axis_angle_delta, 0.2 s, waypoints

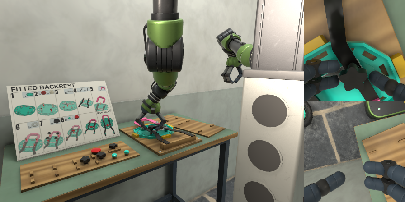R 307 -426 251, 0 0 -100, 15 99 0, 23, tips 0 -20 129, 12 20 131, -12 20 131. L 439 9 41, 0 -1 -100, 56 83 0, 38, tips 0 28 130, 12 -27 130, -12 -27 130. Base. Camera -286 511 355, 81 -56 -19, -57 -82 0

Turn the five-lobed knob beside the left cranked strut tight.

right position: 0.0 0.0 0.0; gripper: 2.3; thumb: 0.0 0.0 0.0; index: 0.0 -0.1 0.0; middle: 0.0 -0.1 0.0
left position: -0.1 0.0 0.0; rotation: 0.01 0.01 1.00 37.0; thumb: 0.0 0.0 0.0; index: 0.0 0.0 0.0; middle: 0.0 0.0 0.0
base: 0.0 0.0 0.0
